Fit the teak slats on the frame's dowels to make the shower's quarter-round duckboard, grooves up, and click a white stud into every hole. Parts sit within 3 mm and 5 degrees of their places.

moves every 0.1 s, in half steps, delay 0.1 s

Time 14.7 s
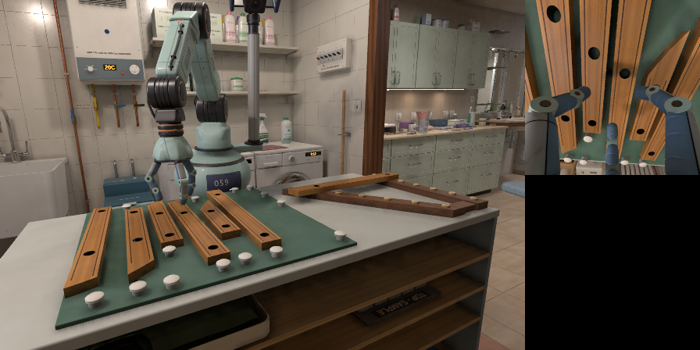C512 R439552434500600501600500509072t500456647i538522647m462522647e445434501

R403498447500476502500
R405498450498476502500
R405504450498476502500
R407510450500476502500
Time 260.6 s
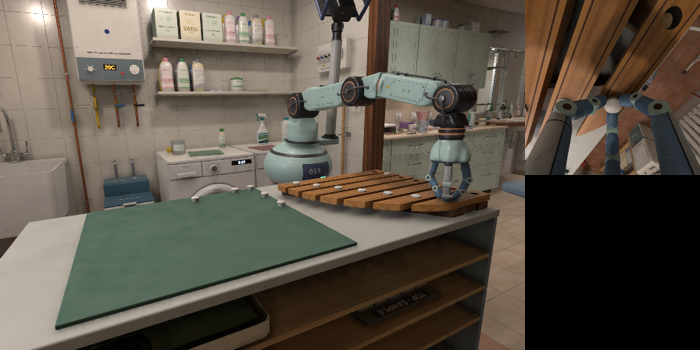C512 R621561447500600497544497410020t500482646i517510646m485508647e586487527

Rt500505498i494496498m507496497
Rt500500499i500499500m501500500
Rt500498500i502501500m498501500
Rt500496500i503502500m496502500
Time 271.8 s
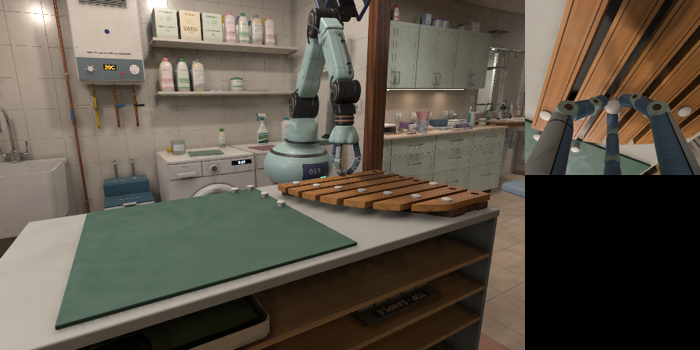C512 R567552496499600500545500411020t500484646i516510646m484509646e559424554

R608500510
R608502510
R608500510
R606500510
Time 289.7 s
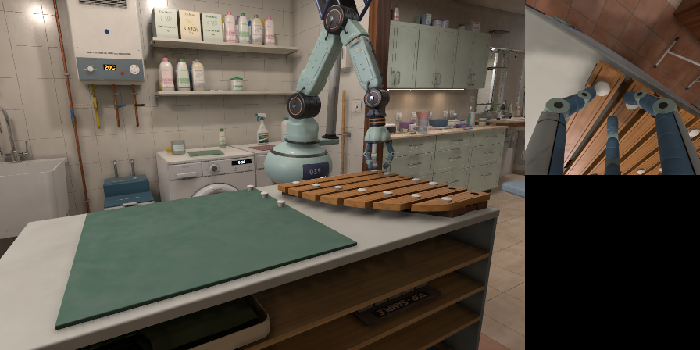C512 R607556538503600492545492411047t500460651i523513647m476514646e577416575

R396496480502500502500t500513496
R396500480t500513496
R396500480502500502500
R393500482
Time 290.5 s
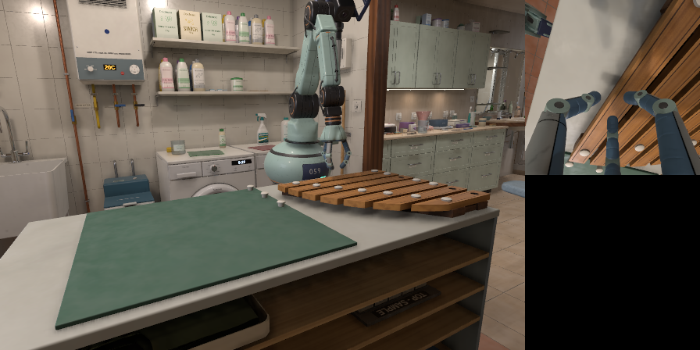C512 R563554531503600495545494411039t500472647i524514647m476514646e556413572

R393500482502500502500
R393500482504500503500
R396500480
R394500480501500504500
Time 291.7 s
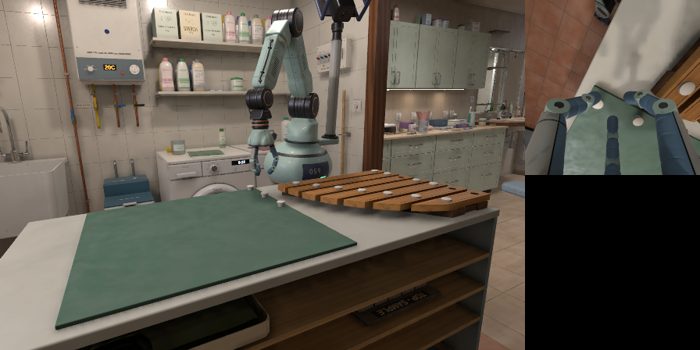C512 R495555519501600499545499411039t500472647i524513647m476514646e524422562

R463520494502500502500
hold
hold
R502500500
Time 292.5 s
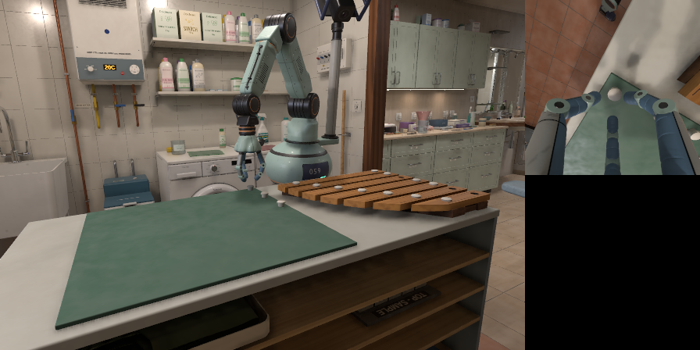C512 R486561517500600500545500411039t500472647i524513647m476514646e518427557

R507538497
R502530500
R500518500
hold
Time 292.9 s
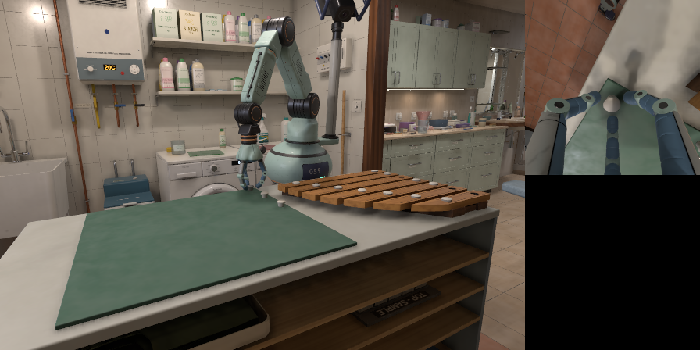C512 R487567517500600500545500411039t500472647i524513647m476514646e516431554

hold
hold
R500498500t500506500i495497500m503498501
hold
Rt500506500i495497500m504498501
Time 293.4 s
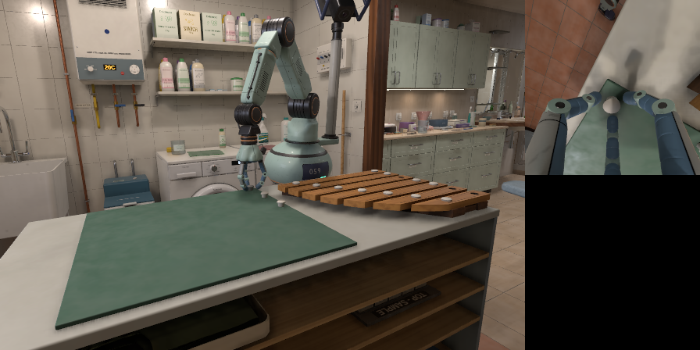C512 R487567517500600500545500411033t500476647i521512647m478513647e516431554

Rt500506500i495497500m505497500
Rt500506500i495497500m506497500
Rt500506500i495497500m506496500
Rt500501499i499500499m506497499
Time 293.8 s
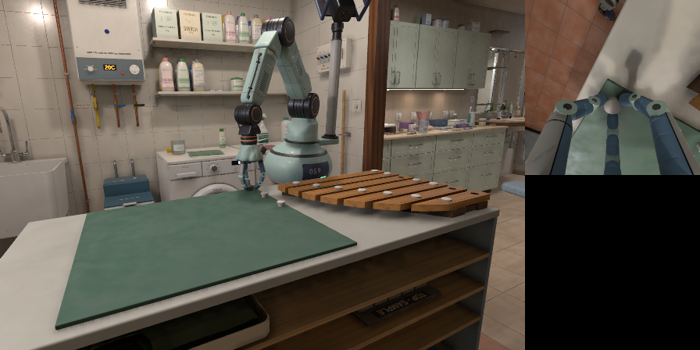C512 R487567517500600500545500411023t500481648i517510647m482511647e516431554

Rt500505497i494496497m506496497
R500500500t500511494i486492492m512493492
Rt500513495i484491492m514492492
R500488502t500512495
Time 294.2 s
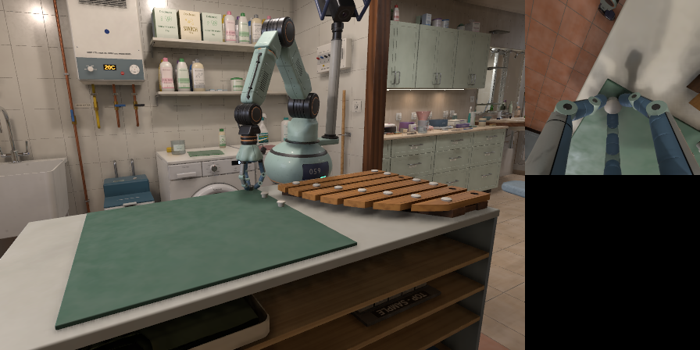C512 R487567517500600500545500411021t500483646i516509647m484510646e516431554

R500466502
R512444500i485491492
R531430499
R557440499
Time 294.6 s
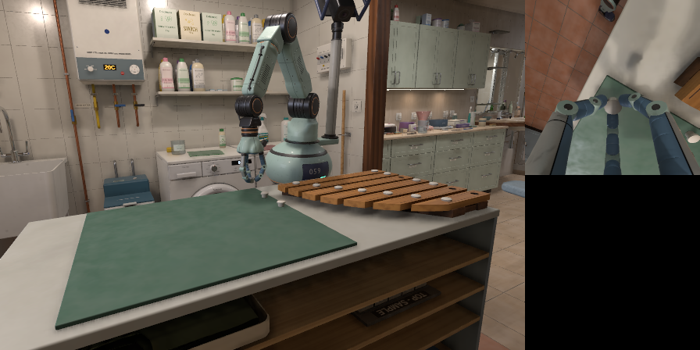C512 R489558517500600500545500411020t500483647i516510647m484510646e519427558

R583462500t500512495i484490492m514492493
R600484499t500514493i482489490m516491491
R606496500t500512495i484490492m514492493
R606500500t500514494i483489490m516491492
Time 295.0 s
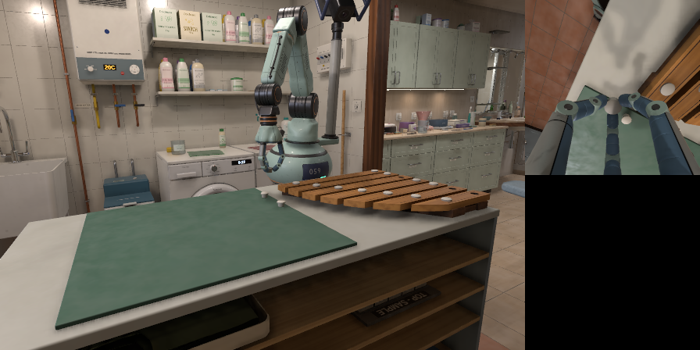C512 R507551517499600500545500411020t500483647i516509647m484510646e530419563

R604500499t500515493i481488489m518490490
R606502500t500516492i480487487
R606502500
R608500500
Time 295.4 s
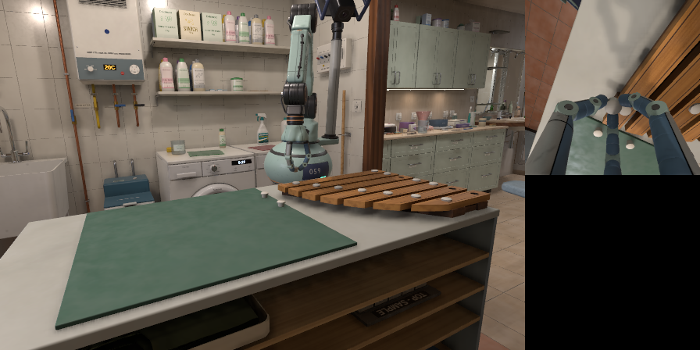C512 R533552517499600500545501411020t500483647i516509647m484510646e544416564

R606500500
R604502499
R608502500
R608500500
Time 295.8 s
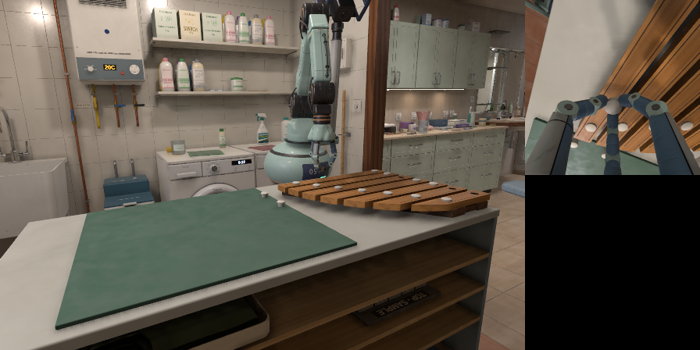C512 R556552517498600500545501411020t500483647i516509647m484510646e554416565

R608500500
R606500500
R606500500
R608500500
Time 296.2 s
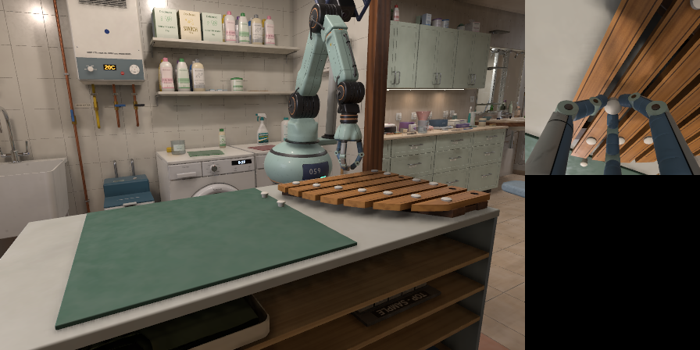C512 R576552517498600500545501411020t500483647i516509647m484510646e562417565

R608502500
R606502500
R604502499
R604504499
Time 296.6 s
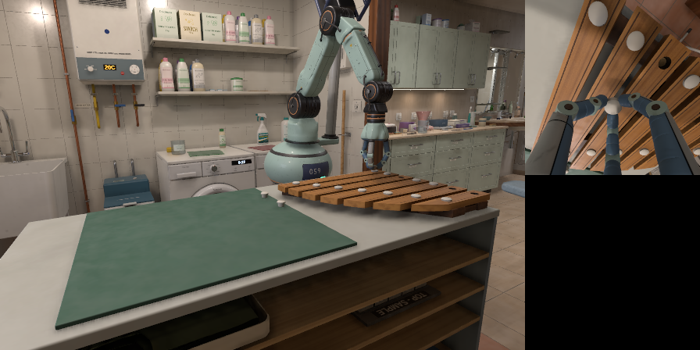C512 R599552517498600500545501411020t500483647i516509647m484510646e573420564

R602510499
R591514499
R567516501
R540512501
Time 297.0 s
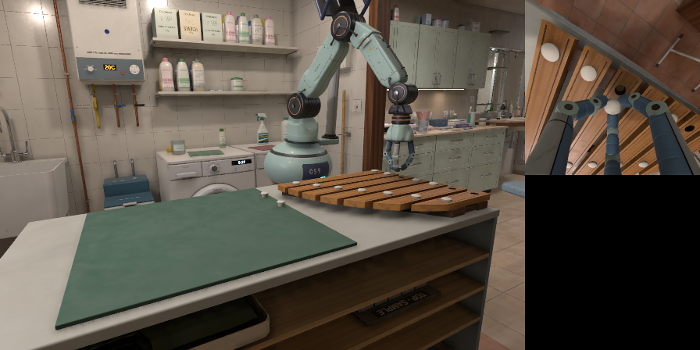C512 R620554517498600500545501411020t500483647i516509647m484510646e584426563

R516506499
hold
R498500500500500498500
hold
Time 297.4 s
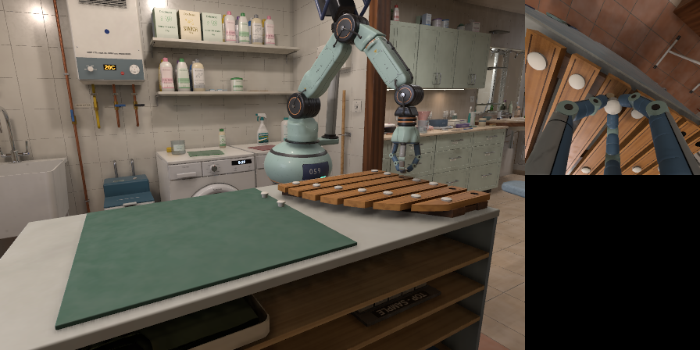C512 R623556517499600500545501411020t500483647i516509647m484510646e587428562

hold
R496512501
R491524503
R491524503
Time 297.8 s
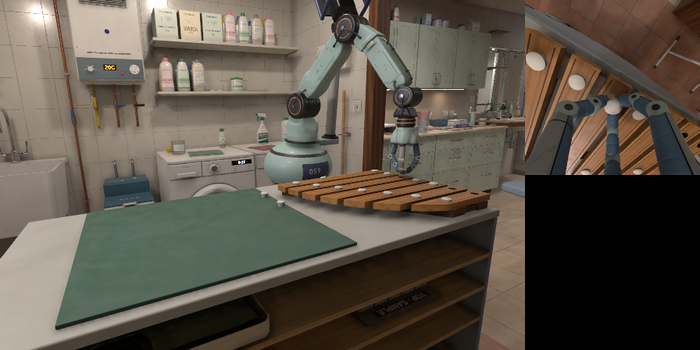C512 R623557517499600500545500411020t500483647i516509647m484510646e587428562

R496518501
R500510500
hold
hold
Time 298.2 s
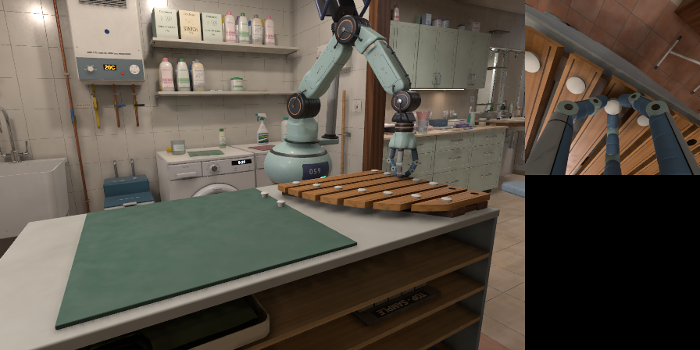C512 R622560517499600500545500411020t500483647i516509646m484510646e587430560

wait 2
Rt500508497i490493495m510495496
Rt500499500i499500500m501500500
Rt500498500i502501500m498501500
Rt500496500i503502500m496502500
Rt500494500i505503500m495503500
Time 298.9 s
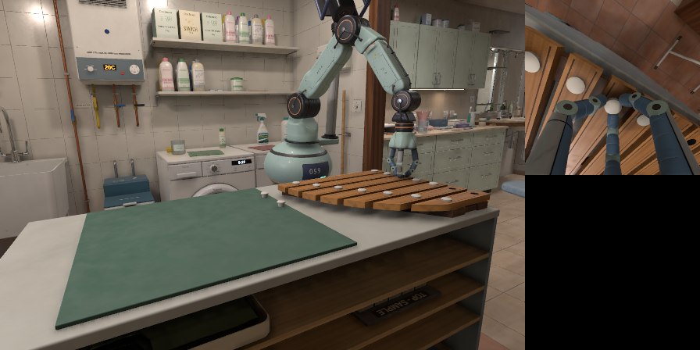C512 R622560517499600500545500411024t500481647i517510647m482511647e587430560

Rt500493500i505503500m495503500
Ri505503500m495502500
Rt500499500i504502500m495502500
Ri503502500
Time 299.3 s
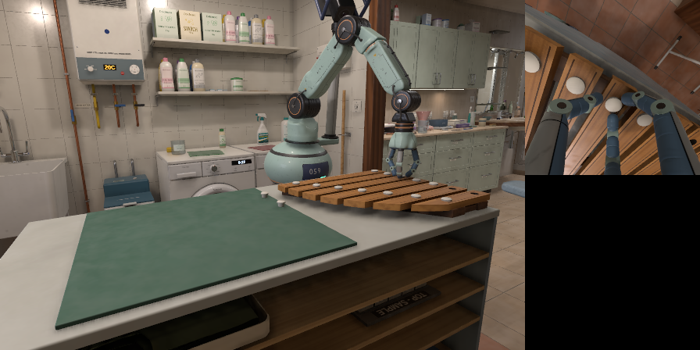C512 R622560517499600500545500411035t500474647i521513646m478513646e587430560

hold
R500492498i502501501
R501478496498500500500i501500501
R506474487492500497500i499499501m502499501
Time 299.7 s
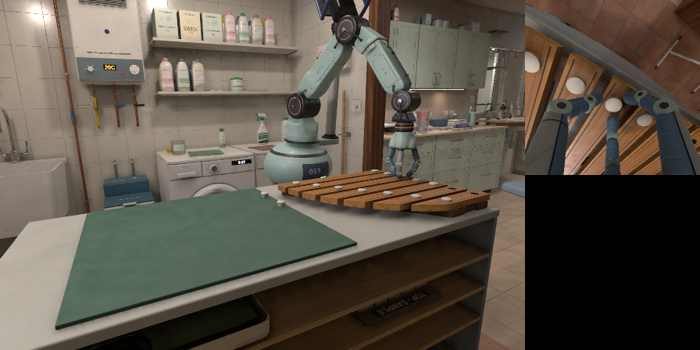C512 R622560517499600500545500411037t500475647i523514646m476514646e587430560

R515486472487500492500i497498500m503498500
R515506470487500492500
R507524481
R503532494
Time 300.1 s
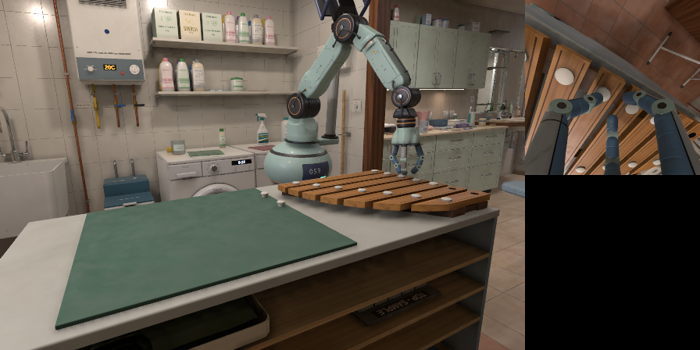C512 R624558512504600492545491411034t500476647i522512647m478513647e587429560

R502538498
R503542496
Rt500496504
Rt500493505
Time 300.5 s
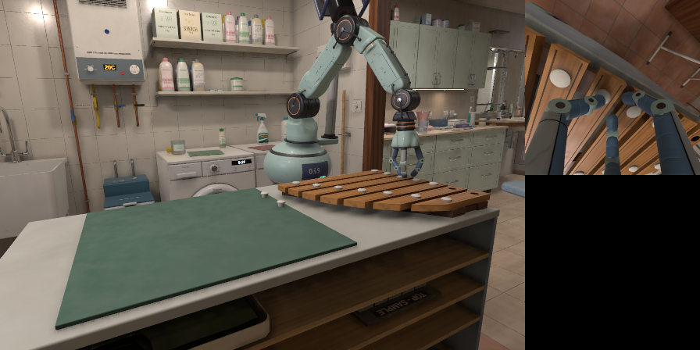C512 R624560513503600493545493411030t500480643i521512647m478512646e587430560

Rt500492506
Rt500491507
R506522491t500486508i503502500m498501500
R506500491t500485508
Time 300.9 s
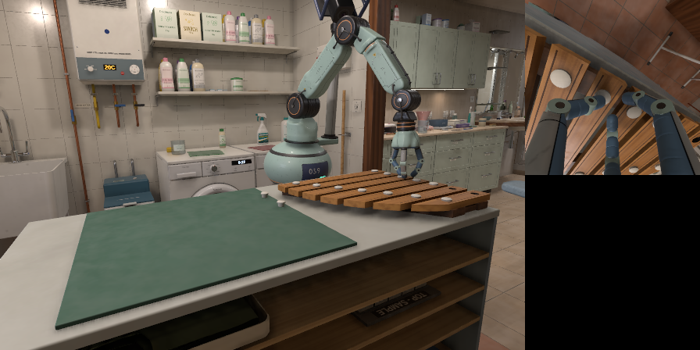C512 R624560513503600494545493411030t500480642i521512647m478512646e587430559

R488484490t500484507
R453474492t500487504
R420474491498500500500t500495501
R403484488t500506497
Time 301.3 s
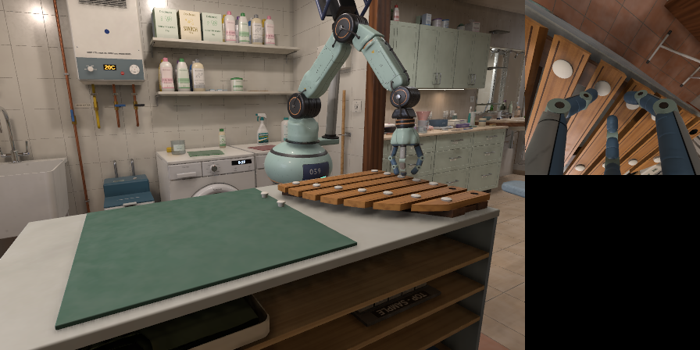C512 R618555510504600493545492411045t500464651i524514647m476513646e581426561

R399496485502500500500t500508496
R395500482t500507497
R393500484502500502500
R395500484
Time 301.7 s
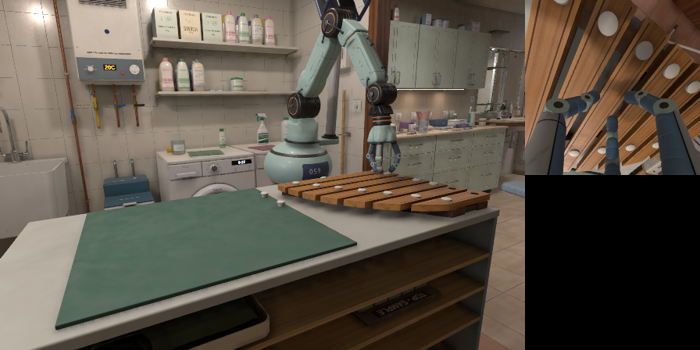C512 R599554508504600494545492411040t500471647i524514647m476513646e573423561

R397500485502502502500
R397500485
R395500484503500505500
R395500484
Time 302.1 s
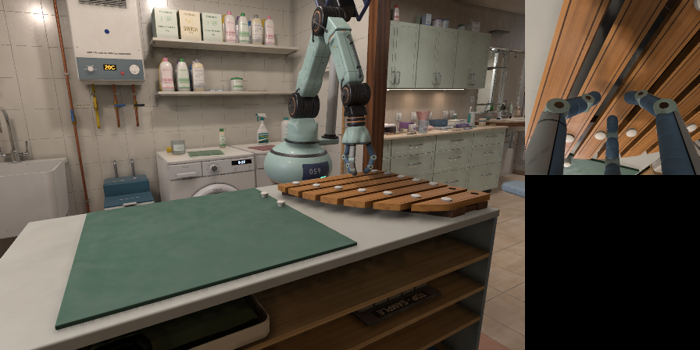C512 R576554504503600495545494411039t500472647i524514647m476513646e562421559

R393500484
R395500484502500502500
R395500484
R397500485502500502500
